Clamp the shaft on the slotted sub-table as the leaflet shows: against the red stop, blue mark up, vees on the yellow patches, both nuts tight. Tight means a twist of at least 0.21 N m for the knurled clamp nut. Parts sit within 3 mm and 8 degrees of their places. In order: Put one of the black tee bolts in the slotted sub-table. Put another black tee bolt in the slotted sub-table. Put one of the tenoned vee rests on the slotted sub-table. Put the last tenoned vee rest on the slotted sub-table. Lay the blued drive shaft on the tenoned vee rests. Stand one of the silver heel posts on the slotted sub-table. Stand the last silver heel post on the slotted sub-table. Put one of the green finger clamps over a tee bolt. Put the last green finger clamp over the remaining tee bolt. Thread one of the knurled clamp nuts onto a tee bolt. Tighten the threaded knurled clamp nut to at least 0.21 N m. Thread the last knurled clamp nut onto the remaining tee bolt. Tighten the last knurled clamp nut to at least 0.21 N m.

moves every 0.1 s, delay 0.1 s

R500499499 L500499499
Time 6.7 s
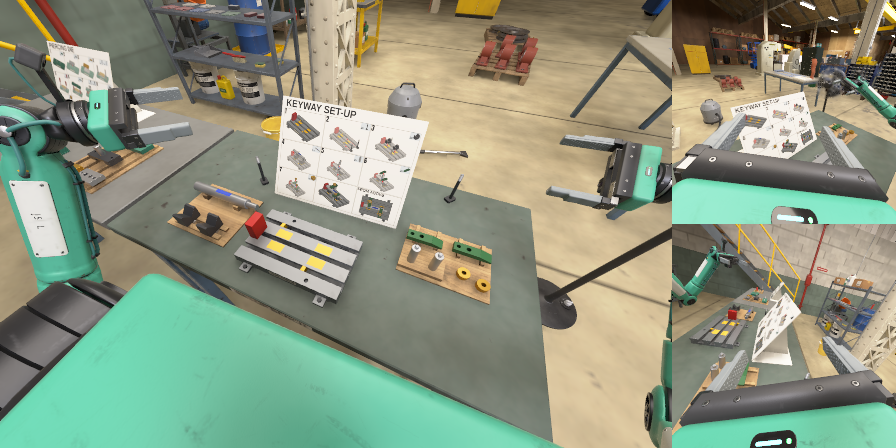C551 R609570349414511550543460581110e633612246 L428547362588506547546513412110e372621285

B498505498
B494517494
B488531490
B484541487
B483545485
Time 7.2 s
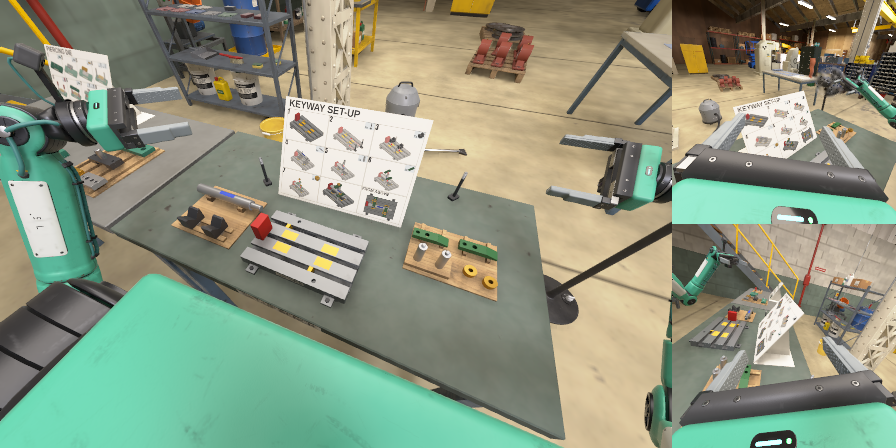C551 R608570349414510550543460581110e634612247 L427547362588507547546513412110e373621284

B485541486
B489531489
B495515495
hold
hold
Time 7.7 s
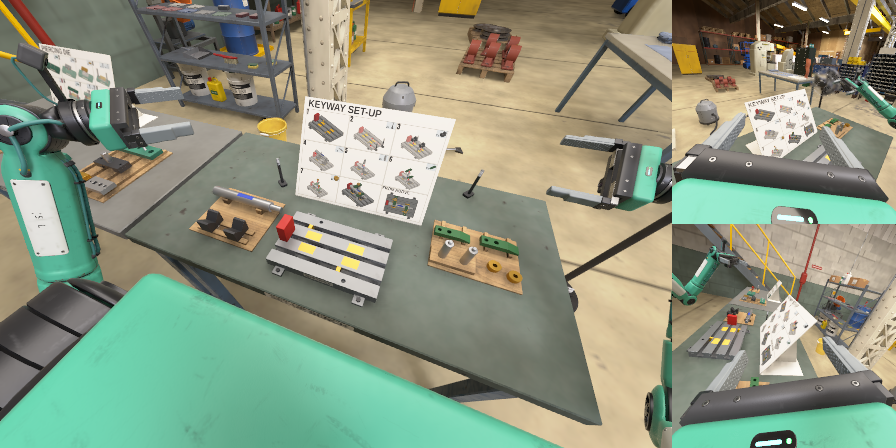C551 R610570349414511551543460581110e634612246 L429547362588506547546513412110e373621285

hold
L496500498
hold
hold
hold
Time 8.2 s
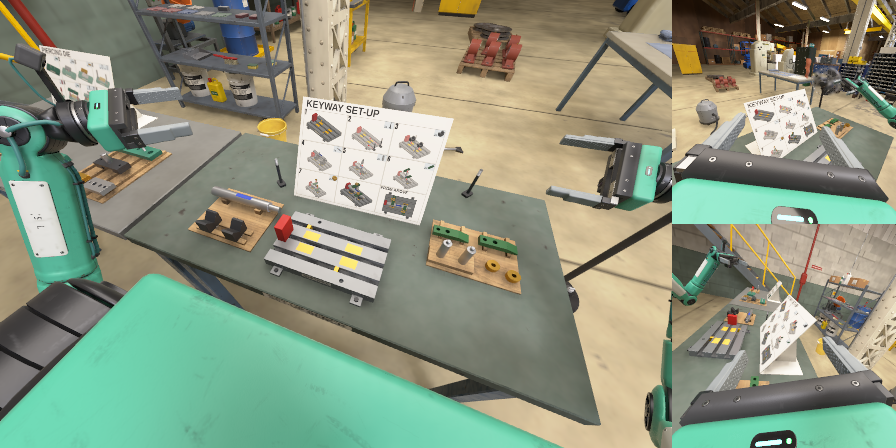C551 R609569349414511550543460581110e634612246 L428547362588506547546513412110e373621285

hold
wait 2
L500499499
L503499500500501500500
L507499501500502500500
L510498502500502500500e501497509
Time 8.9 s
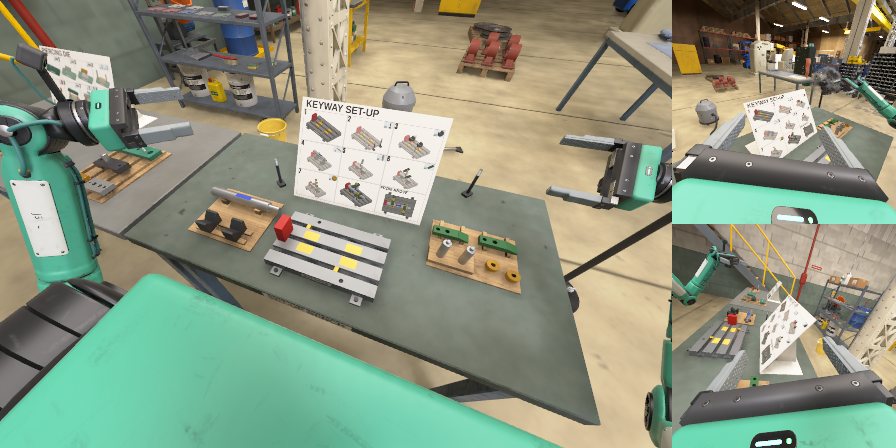C551 R609570349414511550543460581110e633612246 L429547362589507546545513412110e372621286

L514497503500503501500e501496513
L518497504500505501500e501494516
L521498505499506501500e501493517
L524498505499506502500e502491519
L527497505499506503500e501489521
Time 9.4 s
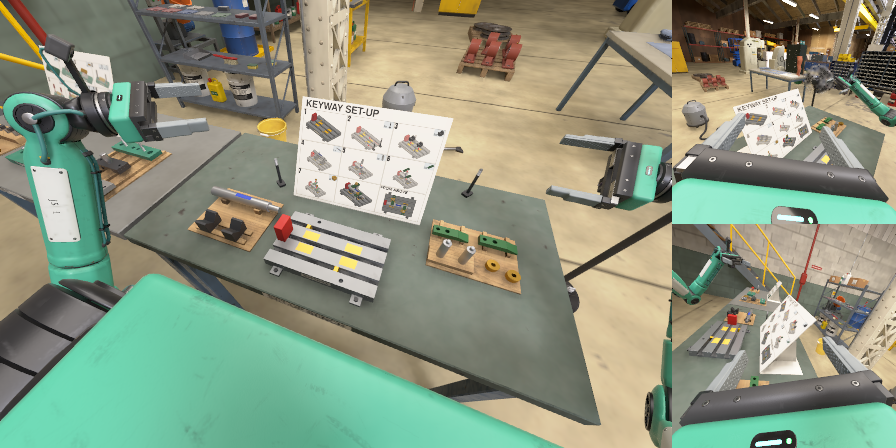C551 R609569349414511550543460581110e633612246 L439546365592509538537513408110e373618294

L530497505499507503500e501487523
L532498505499507504500e502486525
L533500504499507505500e501484525
L535501504499507505500e501482525
L535502503498507506500e501479524
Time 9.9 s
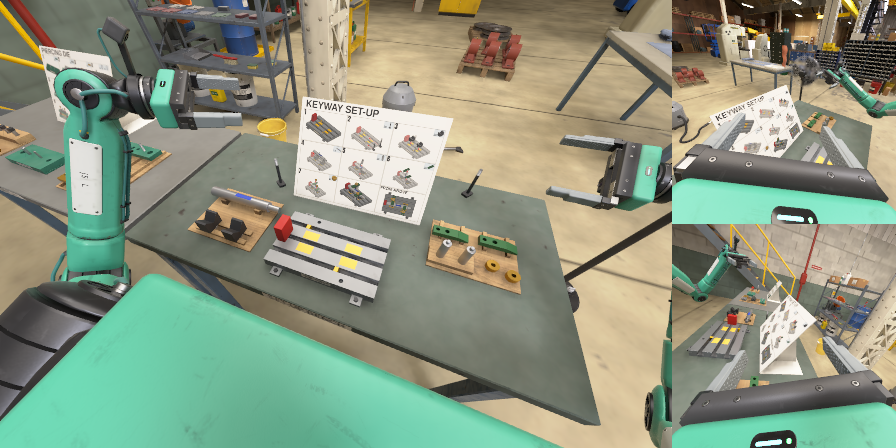C551 R609569349414511550543460581110e633612246 L456546369595517525523513404110e373609307

L534504503498507507500e501476524
L532506503498506508500e500475523
L530509503498505509500e498474521
L527511503498504510500e498473519
L523514504498502510500e498472517
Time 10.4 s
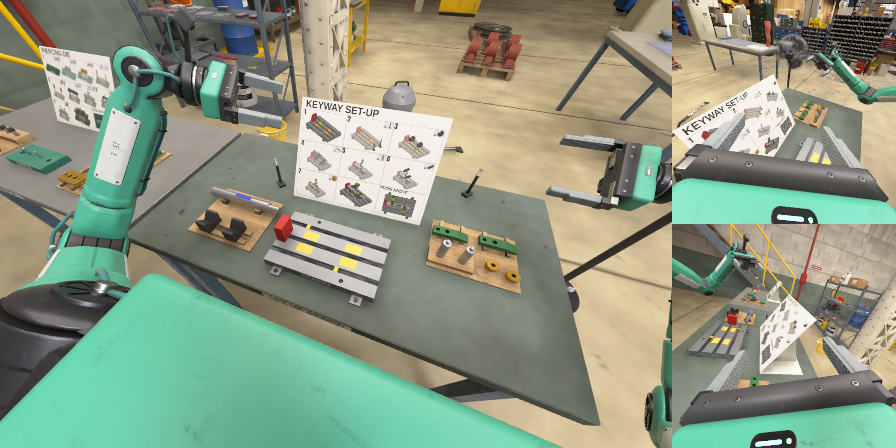C551 R609570349414511550543460581110e633612246 L473549371594530514511512401110e373598317

L519516505498501510500e497471514
L514518506498501511500e496471512
L509520507498500511500e495469509
L504522509498498511500e496471507
L498522510498497511500e495473504
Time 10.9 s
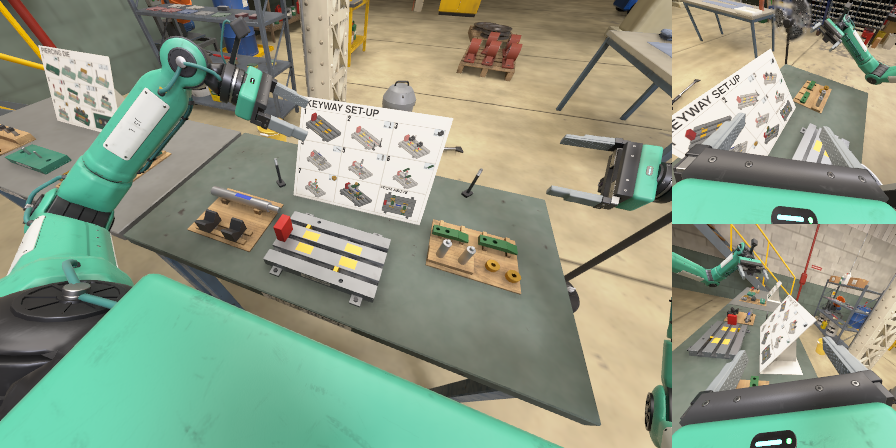C551 R609570349414511550543460581110e633612246 L483560375585551510506508401110e370578325

L493523511497496511500e494474502
L489523511497495510500e494477500
L485522512498495509500e492478497
L482522512498494509500e494479497
L479521511497494509500e494481496
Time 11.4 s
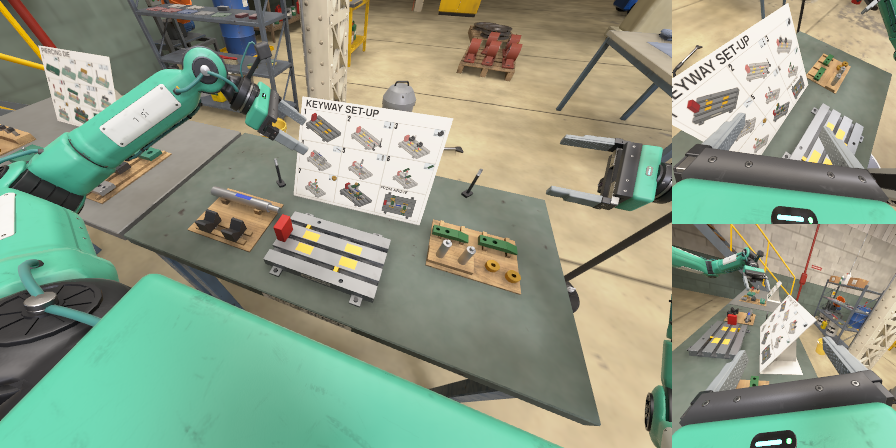C551 R609569349414511550543460581110e633612246 L478573383573567513513505401110e365565323

L477521511497494508500e494483495
L476520510498493507500e494486494
L476518508498493506500e493487493
L476516507498494505500e494490493
L477514506498494505500e495494494
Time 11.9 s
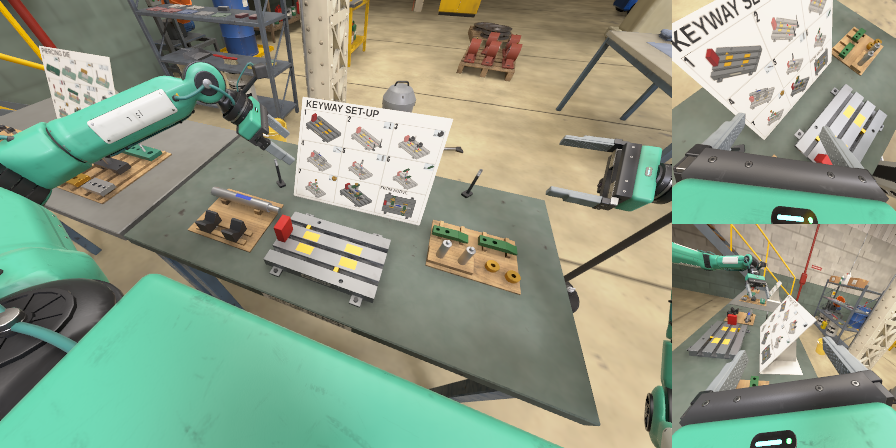C551 R609569349414511550543460581110e633612246 L465585389561577518525502403110e361557319

L478513505498495504500e495493495
L481512504498496503500e496494495
L483510503498496503500e496496496
L486509502499496503500e497497498
L489506501499497502500e498498498
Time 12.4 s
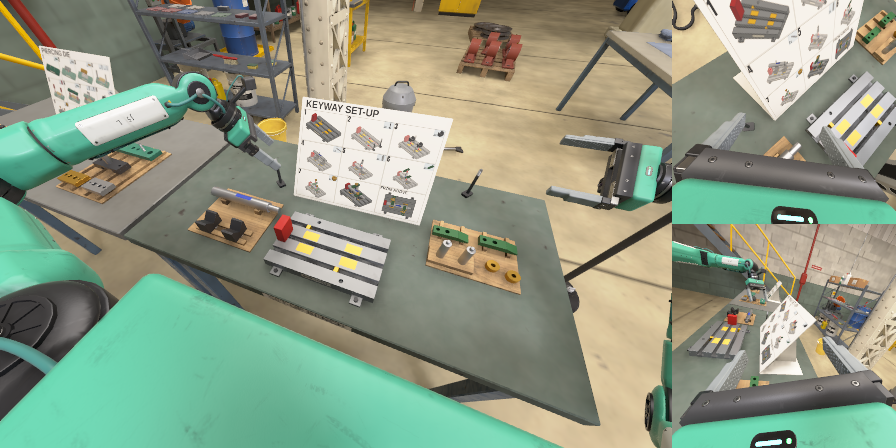C551 R609570349414511550543460581110e633612246 L454592392554582520533500406110e358554315

L492503500499498501500
L495502499
hold
hold
hold
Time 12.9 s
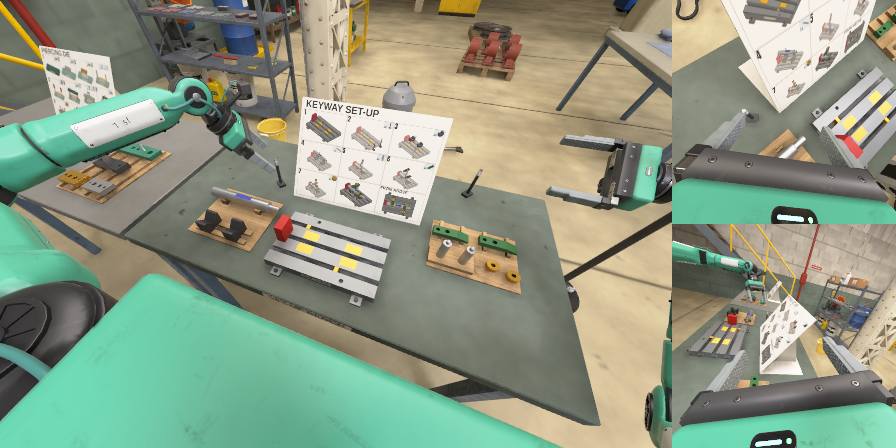C551 R609570349414511550543460581110e633612246 L451594392553583520536500407110e358554314

hold
hold
L501498498
hold
L500498498
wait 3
R498500501499500500500
R495500505498499500500
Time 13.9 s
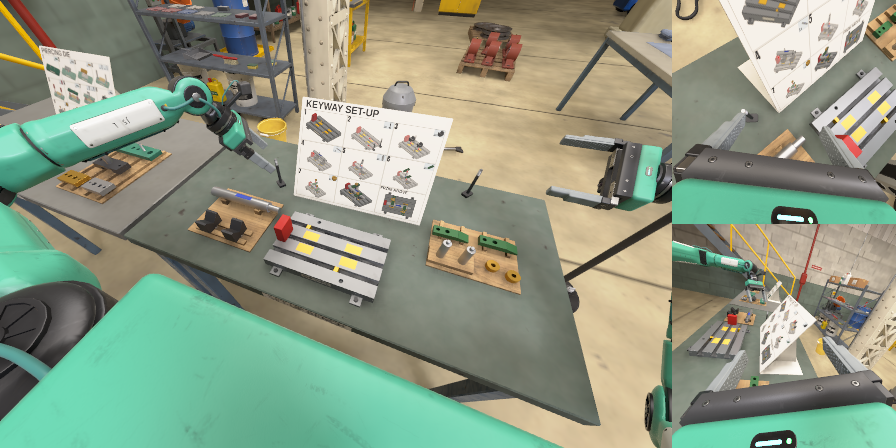C551 R609570349414511550543460581110e633612246 L451594392553583520536500407110e358554314

R491501509496499500500e502492509
R487503514494499499500e504488511
R484505518492499498500e504485515
R481506521490499498500e504482518
R480508522488500497500e505479519
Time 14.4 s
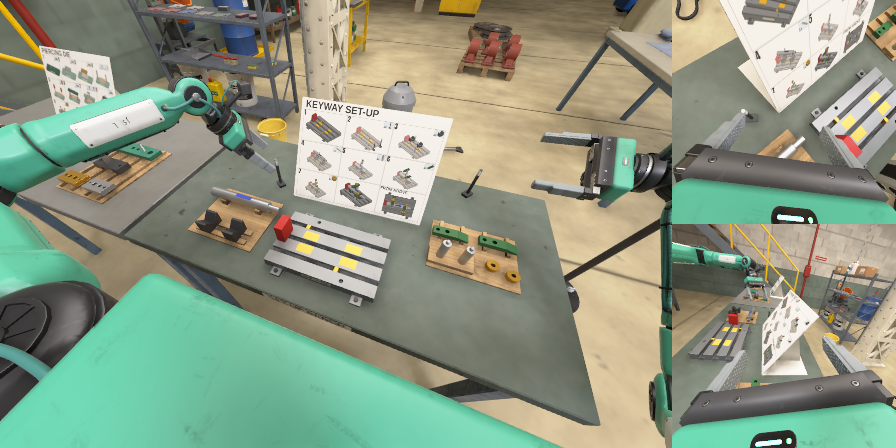C551 R603571356413517547540467585110e635607251 L451594392553583520536500407110e358554314

R480511524487501496500e505476520
R481513524486501495500e505472521
R484515524485503493500e505469521
R489518524485505492500e505468519
R494520523485507491500e504467518
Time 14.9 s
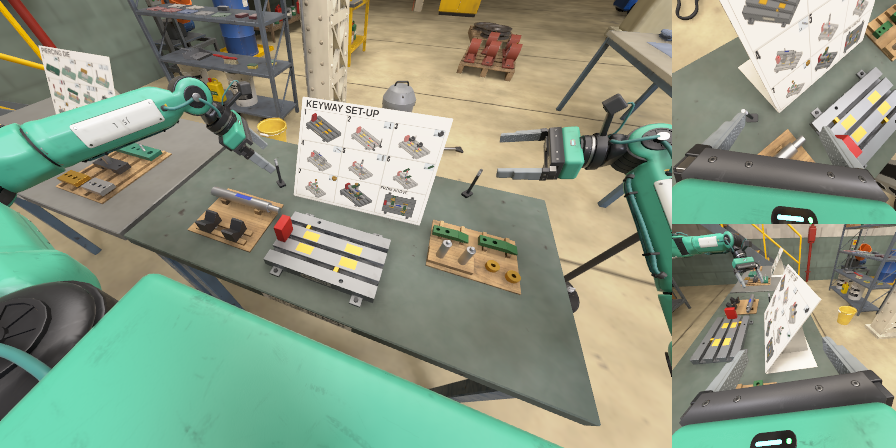C551 R592579371417538541540489591110e638590263 L451594392553583520536500407110e358554313

R501520521485508490500e504463517
R509519519487509489500e503464514
R516519517488511489500e503463512
R522517514489512489500e502465510
R527513512490513489500e501467507
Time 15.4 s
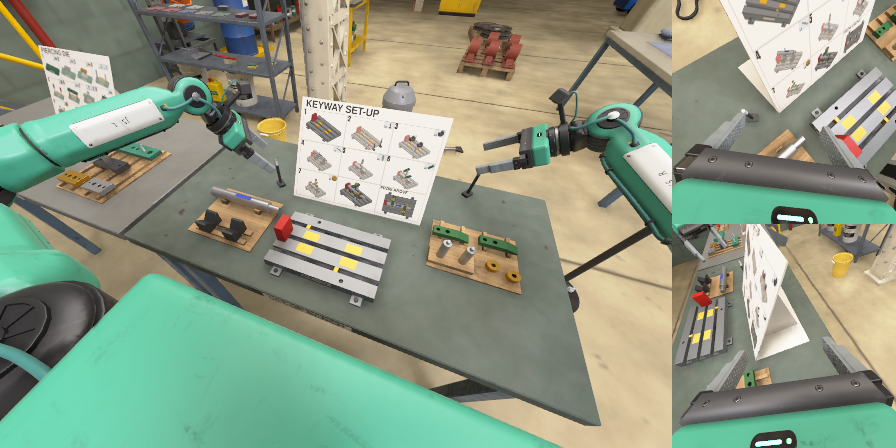C551 R594590382431560540553503585110e640574269 L451594392553583520536500407110e358554313

R531510510492513489500e500470507
R533506507494512490500e500473505
R532504505495511491500e499475505
R530501503496510492500e499478503
R525500501497508494500e499483504
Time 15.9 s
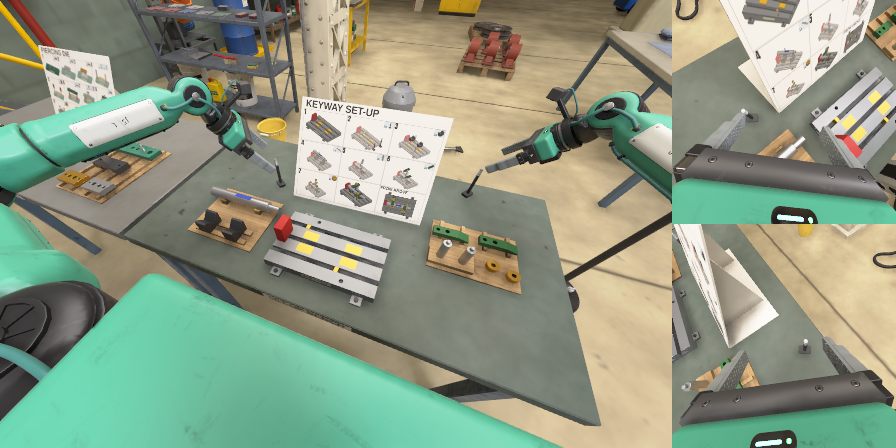C551 R612596388456578543573503569110e641556271 L451594392553582520536500407110e357554313

R520499500498506495500e498488503
R513498500499504497500e498491502
R506499499e498496503
R501499499500500499500e498501502
R500500499500500499500e498502503 Le502498503
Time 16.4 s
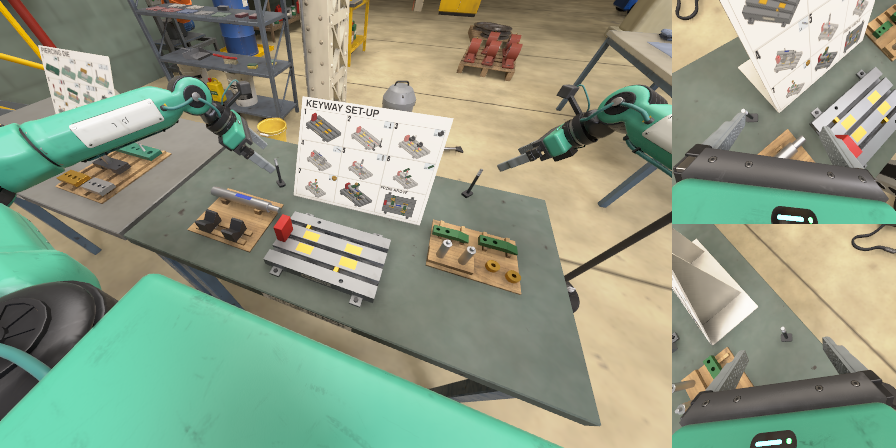C551 R619596389464582544578500563110e641551271 L451594392553583520536500407110e358554313

hold
hold
hold
R500498498
R500497497
hold
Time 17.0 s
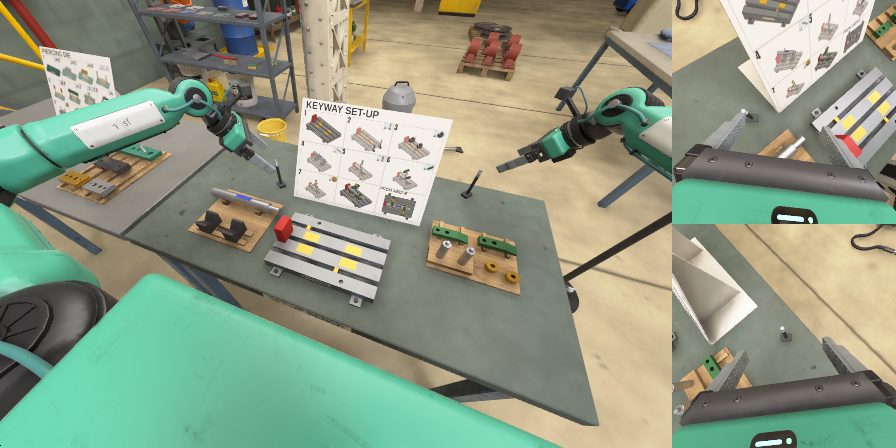C551 R619596389465582544578500563110e641552271 L451595392553583520536500407110e358554313

hold
hold
R499507500500500500460
R497514502500500500460
R496520504500500500460
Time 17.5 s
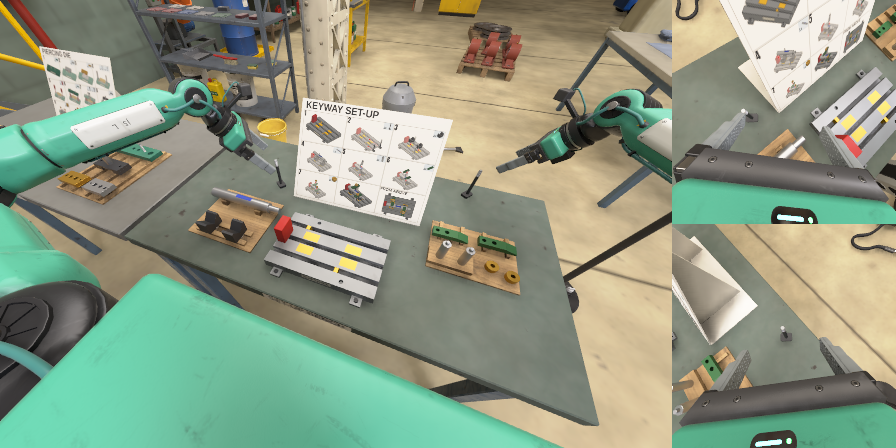C551 R619599389465582544578500563080e641553272 L451595392553583520536500407110e358554313

R497523505500500500480
R497521504
R497516502
R498511501
R499506500
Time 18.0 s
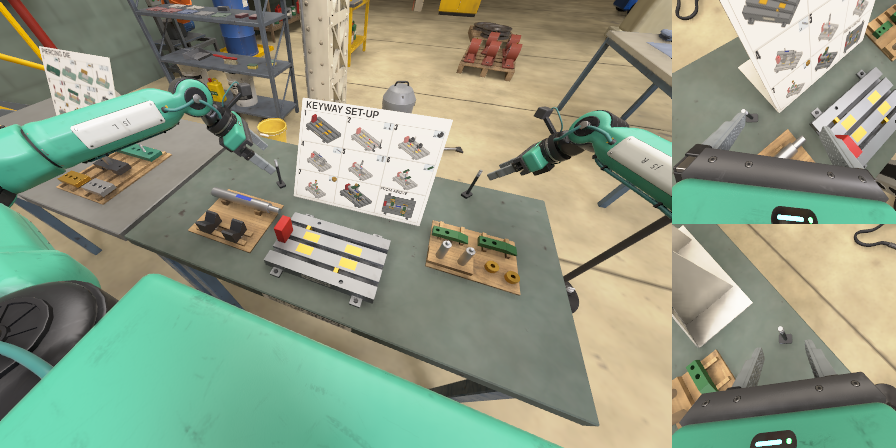C551 R617609391465583544578500563060e639558274 L451595392553583520536500407110e357554313

R500502499
hold
hold
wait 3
R496507503501499501475
R493515507501497501500
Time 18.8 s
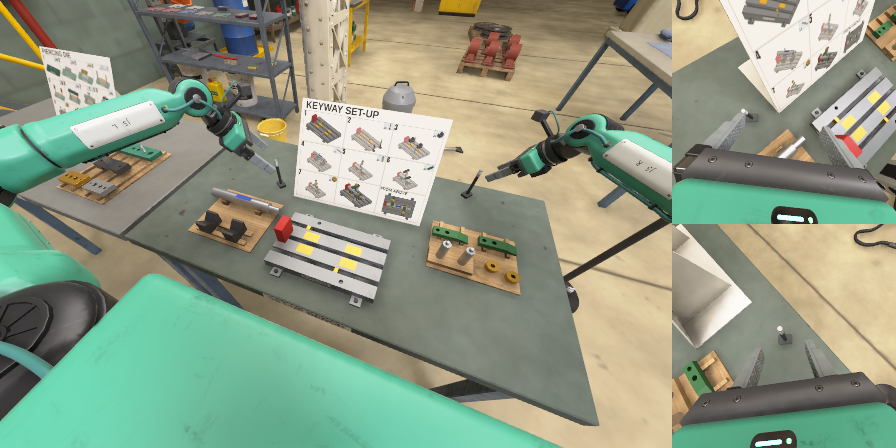C551 R616612393464582544578500563055e638560275 L451595392553582520536500407110e358554313

R491520509500496500500
R490520509500497499500
R490519509
R492516508
R492516508
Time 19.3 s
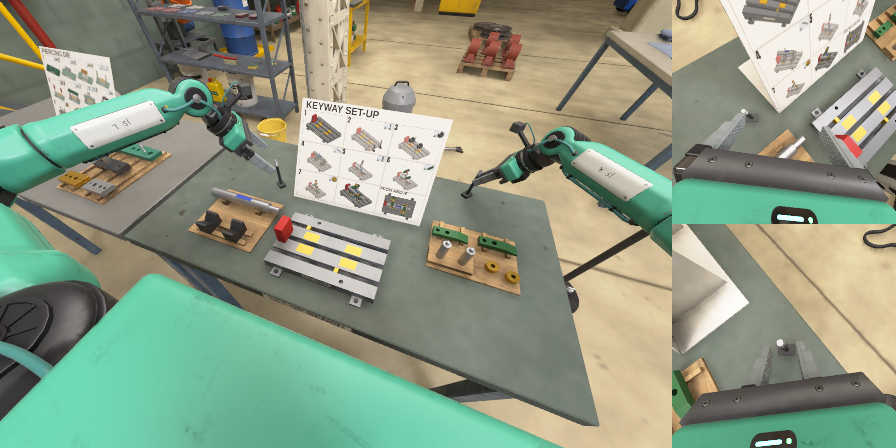C551 R611623398462582542575500566035e631566282 L451595392553583520536500407110e358554313

R493516507
R494512505
R496507503
R499502501
R500500499
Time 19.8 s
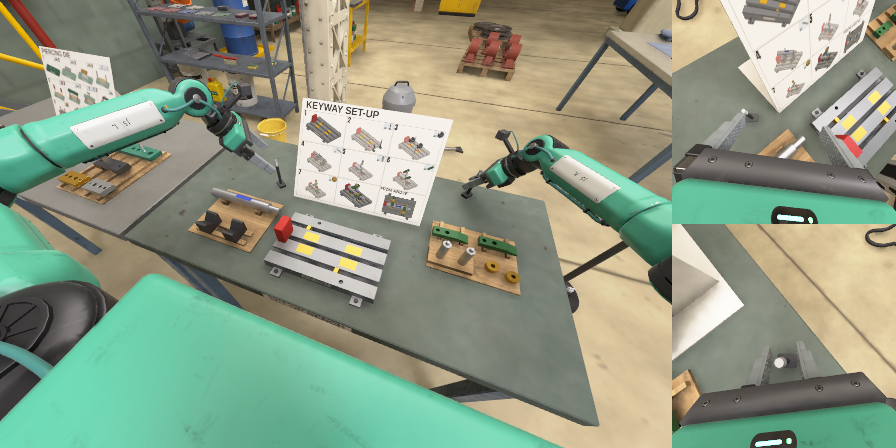C551 R608629401462582542575500566035e627569285 L451595392553583520536500407110e358554313

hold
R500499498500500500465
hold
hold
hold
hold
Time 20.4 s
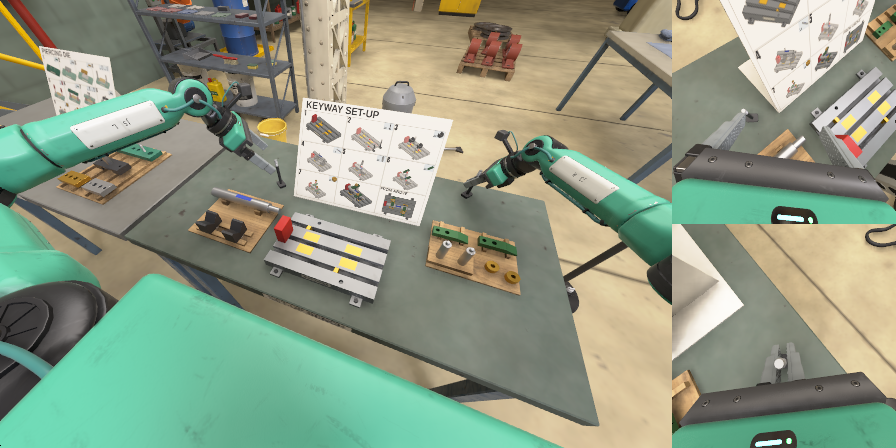C551 R608629401462582542575500566009e627569285 L451595392553583520536500407110e358554313

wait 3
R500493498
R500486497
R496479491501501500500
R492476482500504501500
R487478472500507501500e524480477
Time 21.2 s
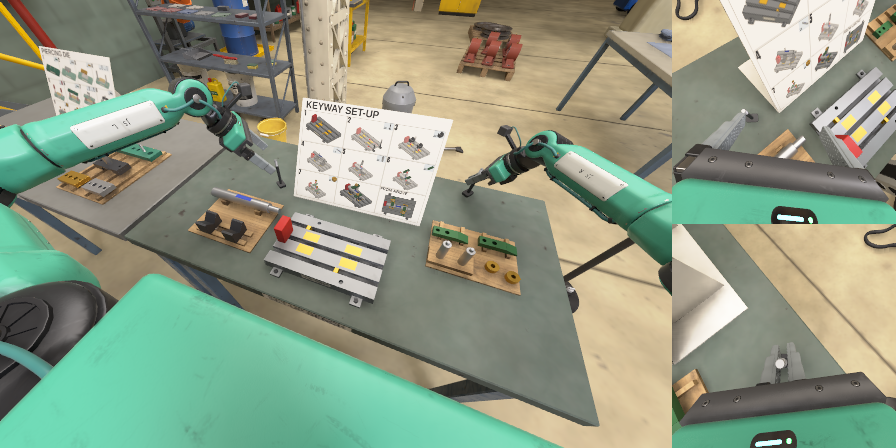C551 R607623399463582544576500565011e632565281 L451595391553583520536500407110e358554313

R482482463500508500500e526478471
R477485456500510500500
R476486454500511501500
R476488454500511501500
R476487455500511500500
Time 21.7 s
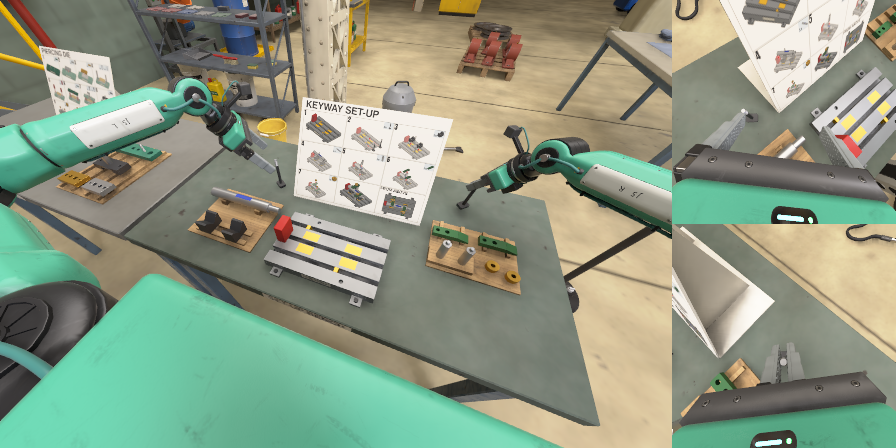C551 R595614378472582550587500550009e646552263 L451594392553582520536500407110e358554313

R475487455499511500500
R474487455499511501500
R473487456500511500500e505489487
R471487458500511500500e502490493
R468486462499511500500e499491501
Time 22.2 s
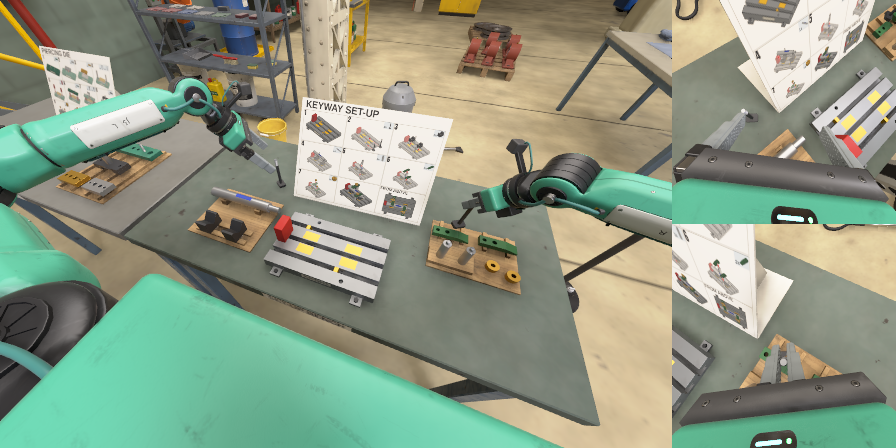C551 R582607356482582555595500532009e650546255 L451594392553583520536500407110e358554314

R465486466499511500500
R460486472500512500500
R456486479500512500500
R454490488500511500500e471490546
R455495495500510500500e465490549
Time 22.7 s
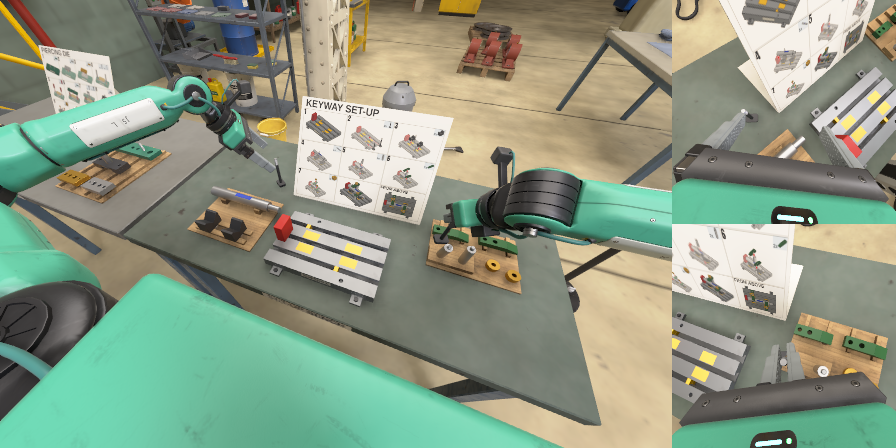C551 R562599339493582557599500511009e645541263 L451594392553583520536500407110e358554314

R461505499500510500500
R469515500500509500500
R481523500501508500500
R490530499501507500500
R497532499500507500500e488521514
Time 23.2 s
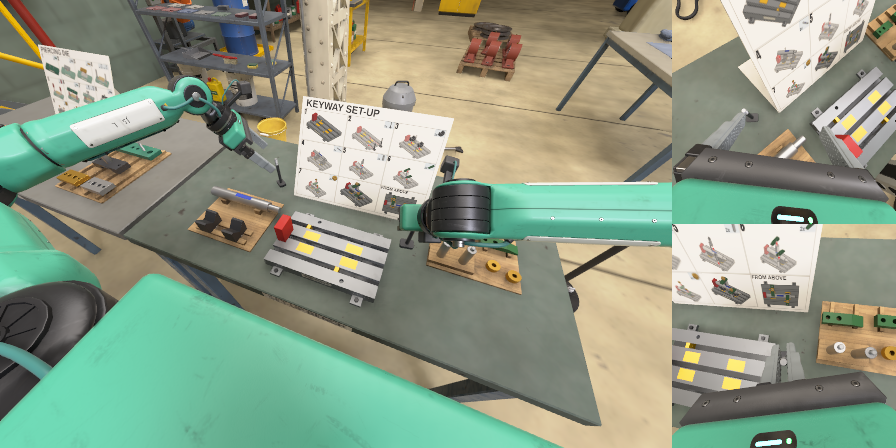C551 R543605339504582557600500493009e629543285 L451594392553583520536500407110e358554314

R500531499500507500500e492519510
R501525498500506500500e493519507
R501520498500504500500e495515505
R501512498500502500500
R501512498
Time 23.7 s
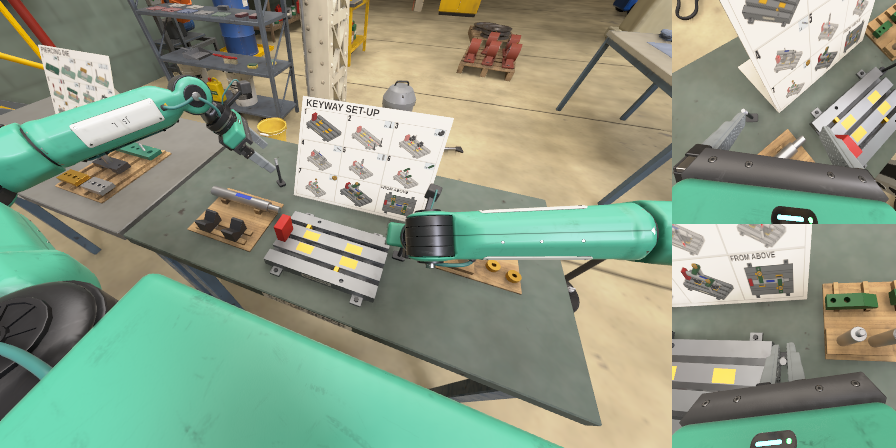C551 R542620339511582557598500481010e624553291 L452594392553582520536500407110e358554314

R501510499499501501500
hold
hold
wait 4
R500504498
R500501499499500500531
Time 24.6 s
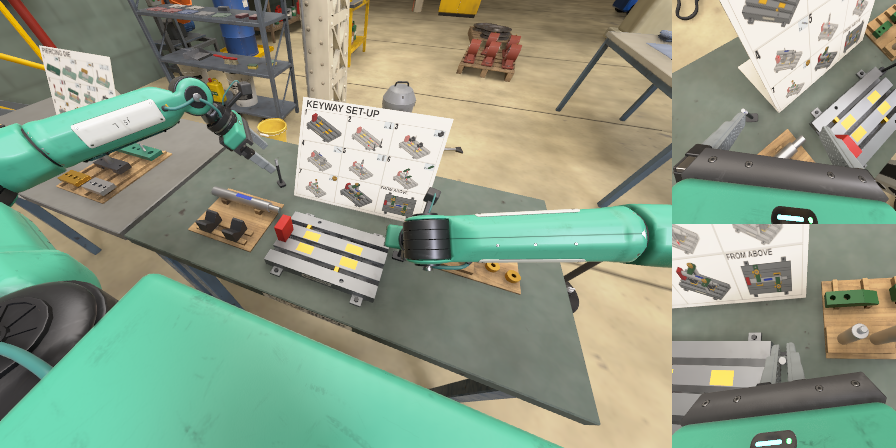C551 R542621339512581557598500480009e624554291 L452594392553582520536500407110e358554314

hold
R500500499
hold
hold
hold
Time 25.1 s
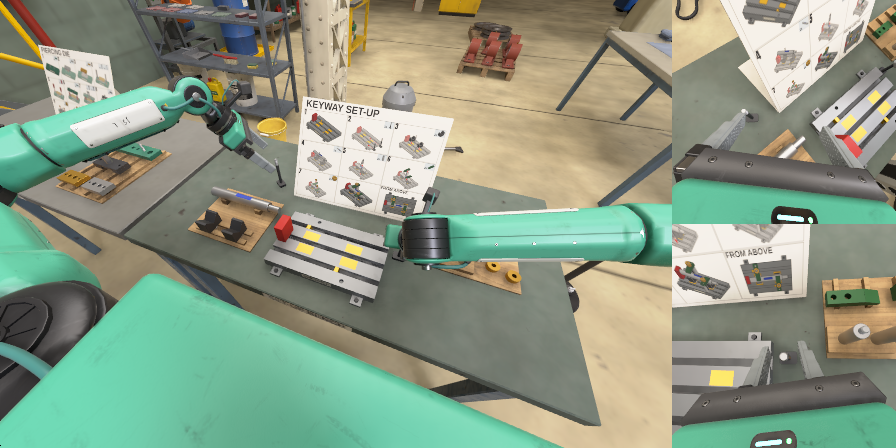C551 R542621339512582556598500479040e624554291 L451594392553582520536500407110e358554314

hold
hold
hold
R501500499
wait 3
R500495496
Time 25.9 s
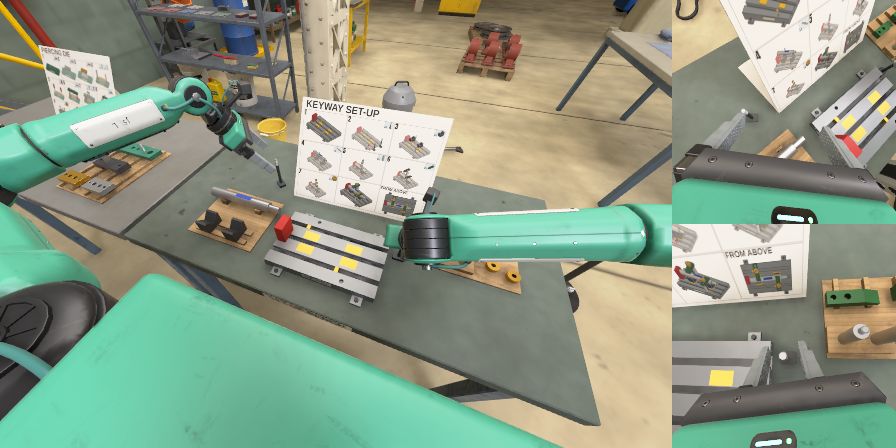C551 R542621339512582556598500480040e624554290 L451594392553583520536500407110e358554314

R499489492500499500500
R498485489499497500500
R498484488499495500500
R498485488499491500500e506485493
R497487490498487500520e510486490
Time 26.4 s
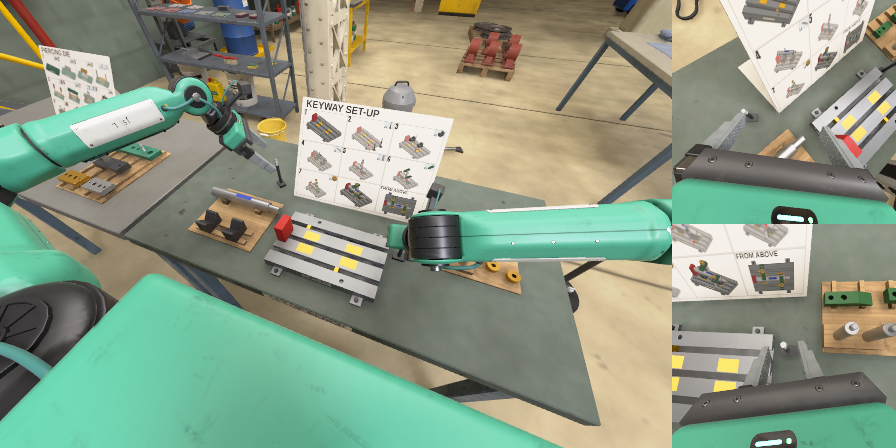C551 R541614334507583556599500488040e626548288 L451594392553583520536500407110e358554314

R498488492497483500500e513489486
R499489493497482500500e515489484
R502490494497482500500
R505492496497481500500
R508494498497481500500
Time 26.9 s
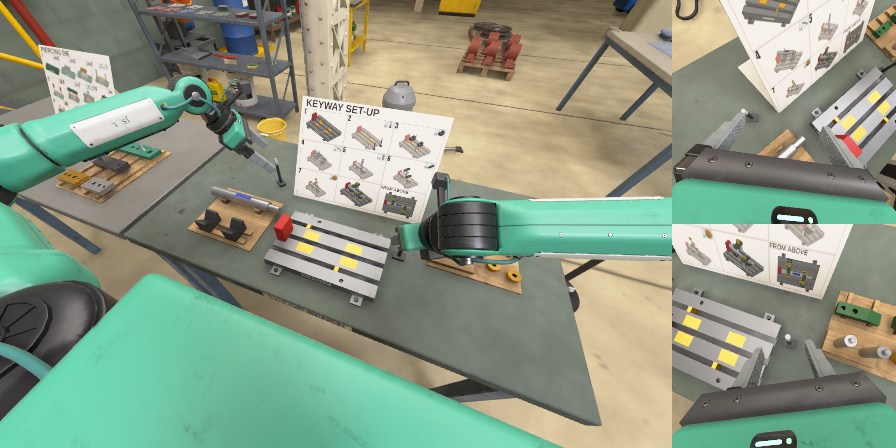C551 R541608331489586551597499522060e634542279 L451594392553582520536500407110e358554314

R509497498497482500500
R509501496497482500500e513496482
R508503494498483500500
R506503493499487500500
R503503494499491500500
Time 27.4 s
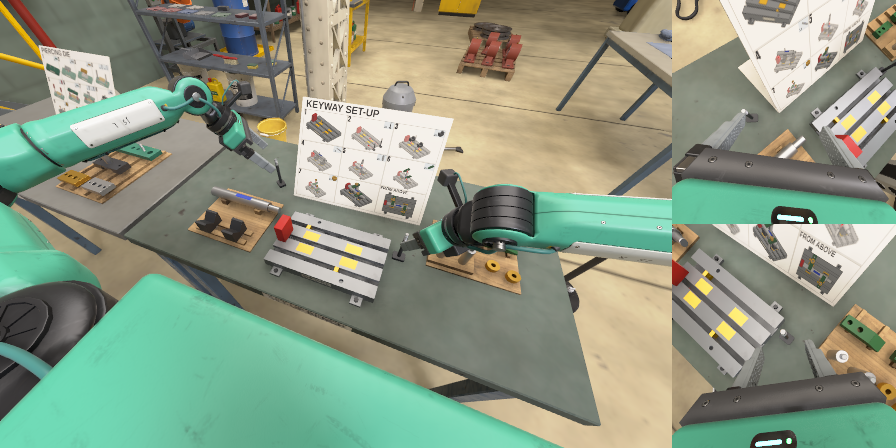C551 R545609330475588541586500552060e641541269 L451594392553583520536500407110e358554314

hold
R501500498499499500500
hold
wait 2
R500499499
hold
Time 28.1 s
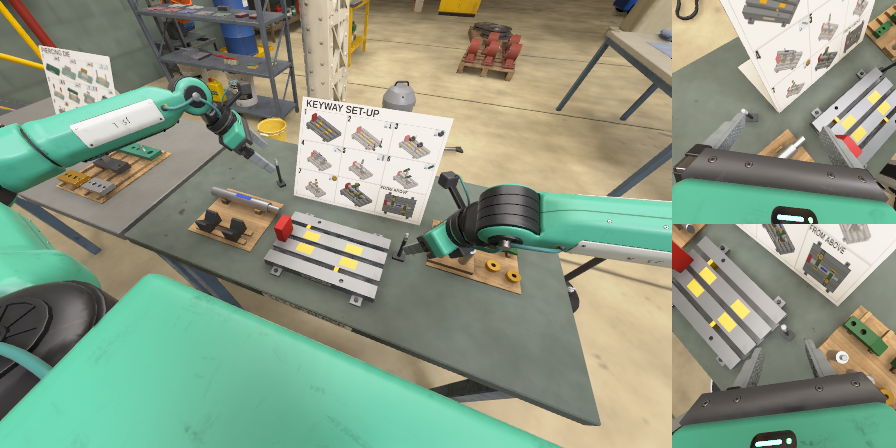C551 R545609329473588539584501555060e642541269 L451594392553583520536500407110e358554314

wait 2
R499508504500499499475
R496516510500498499500
R494520512500498500500
R494521512e492512513
R494521510e490511514
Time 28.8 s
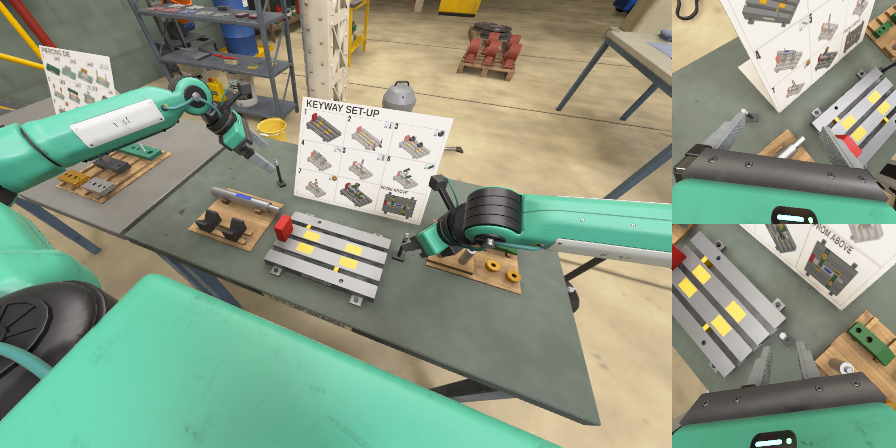C551 R543616334473589538582501557035e638546274 L451594392553583520536500407110e358554314

R495519508e491512512
R495519508e493514510
R495519507e494512509
R496513505
R498508503
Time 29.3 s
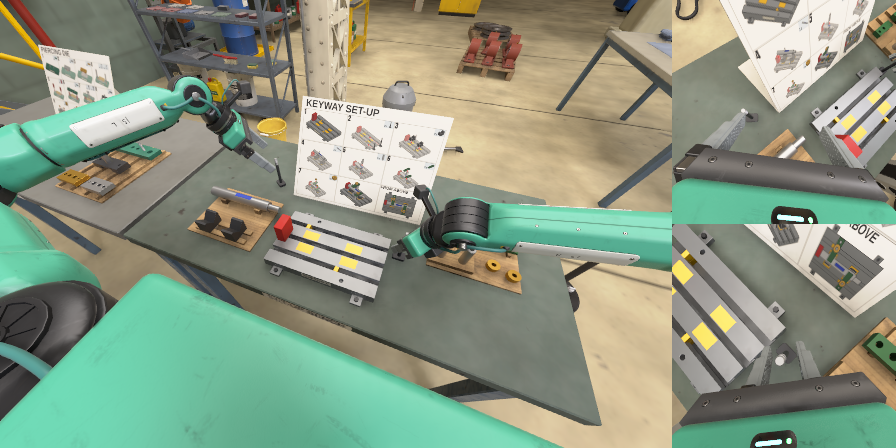C551 R540628339473589538582501557035e634552280 L451594392553582520536500407110e358554313

R499504500
hold
hold
R500499499500499500465
hold
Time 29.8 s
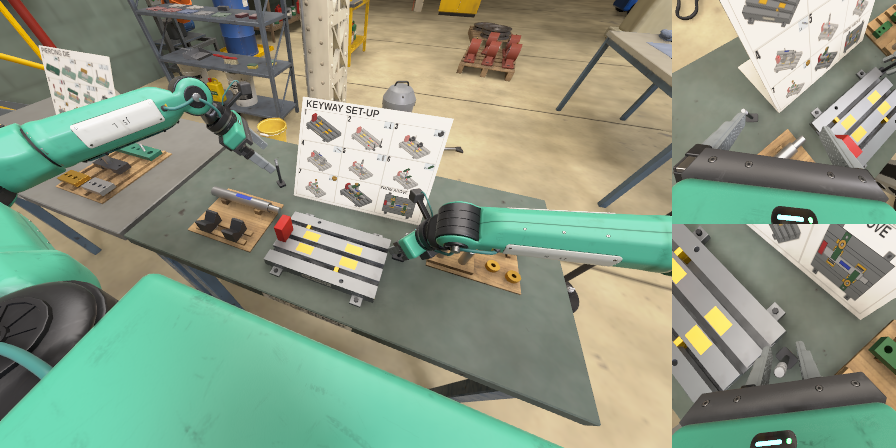C551 R539629340473588538582501557035e634553280 L451594392553583520536500407110e358554314

hold
hold
hold
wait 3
R498495496500501500500
R495492495
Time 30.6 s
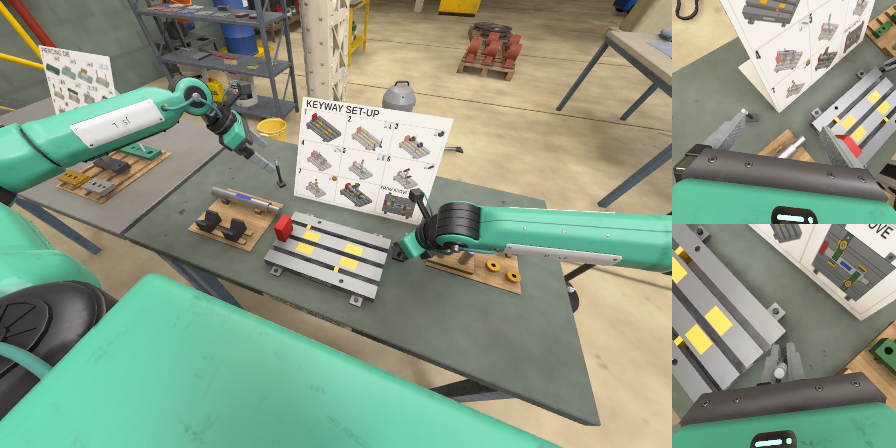C551 R539629339473589538582501557010e634553280 L451594392553583520536500407110e358554314

R495492495500501500500
R497494496500501500500
R499496497
R500498498
hold
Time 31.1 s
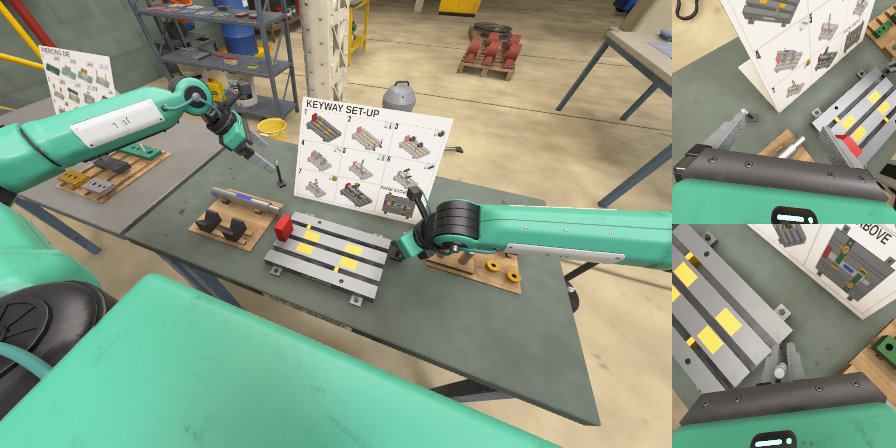C551 R537626338474589538583501556010e633552281 L451594392553583520536500407110e358554314

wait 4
R496500500
R493501501
R494501501
R497501500
R498501499
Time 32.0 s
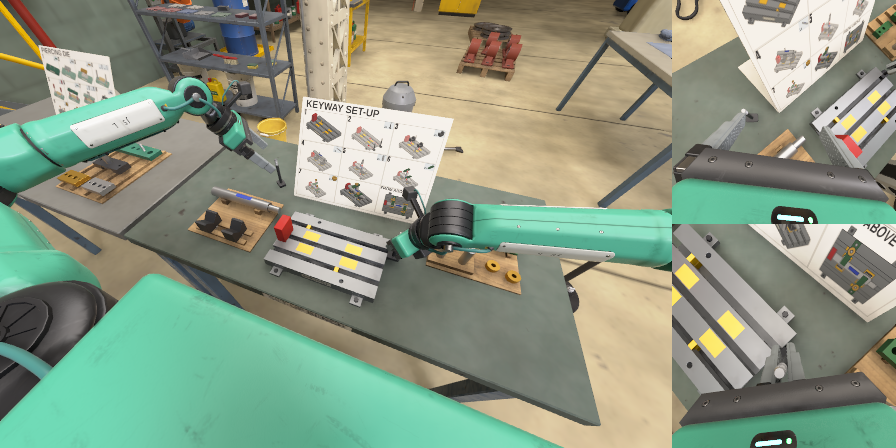C551 R535627339474589538583500556010e631552283 L451594392553583520536500407110e358554314

R499502499
R500503499
R500504499 L501499499
hold
hold
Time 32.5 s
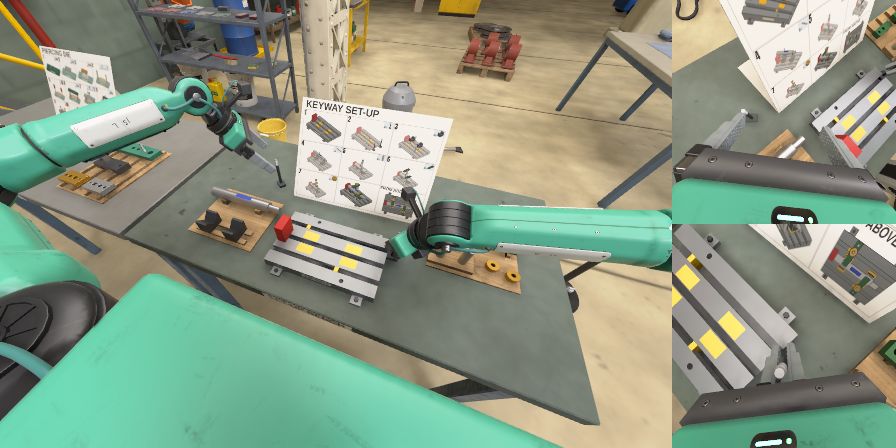C551 R534627339473588538583501556010e631553284 L451594392553582520536500407110e358554314

R497503500
R495501501
R495500501
R496499500
hold
R500499499
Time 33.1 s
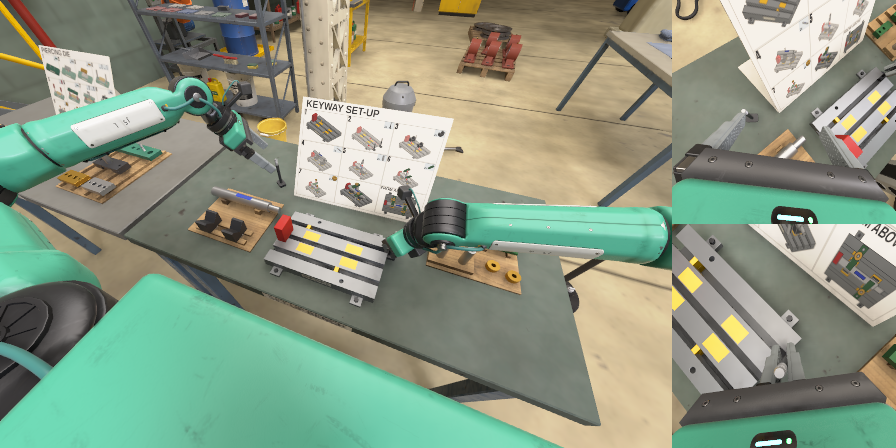C551 R532627340474589538583501556010e630553285 L452594392553583520536500407110e358554314

hold
hold
R494499502
R487499504e487499512
R482499506e484499515
R479499507e482500516
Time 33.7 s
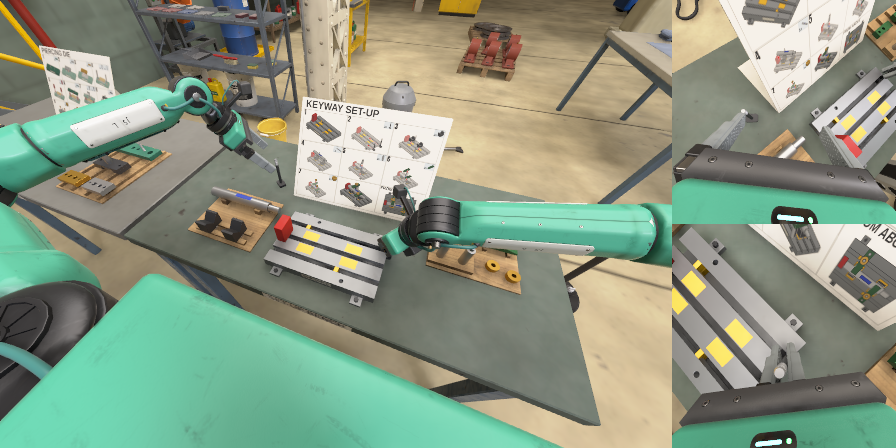C551 R529627341474589538583501556010e627553288 L451594392553583520536500407110e358554314

R474499509
R470499511
R468499511
R467499511
R467499511501500500500e468503519
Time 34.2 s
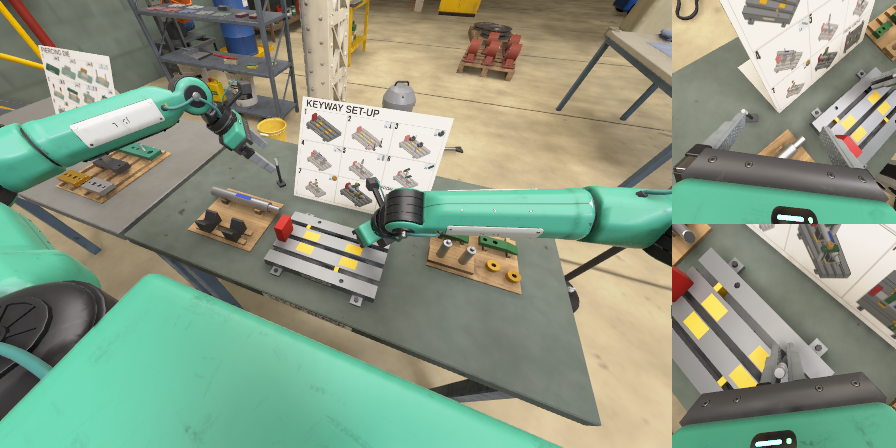C551 R512627347474589538583501556010e611555300 L452594392553583520536500407110e358554314

R467499512e467500518
R468499512
R468499512
R468499511
R469499511
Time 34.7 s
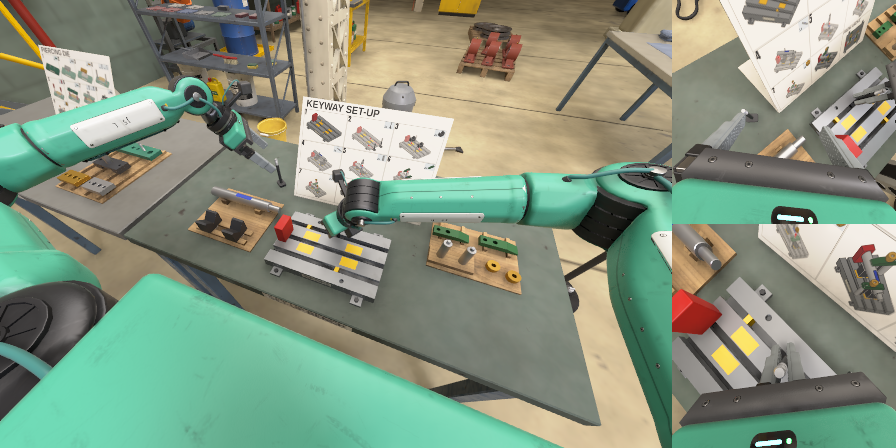C551 R496627354474589538583500556010e596556307 L452594392553583520536500407110e358554314

R474499509
R481499506
R487499504
R491499503e488500503
R495499501e492499502
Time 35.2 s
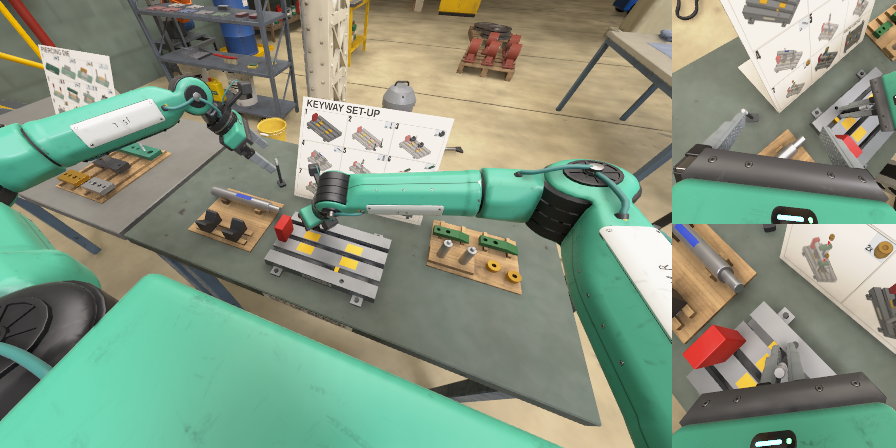C551 R482627359474589538583501556010e583558311 L452594392553583520536500407110e358554314

hold
hold
hold
R500499499500500501530
hold
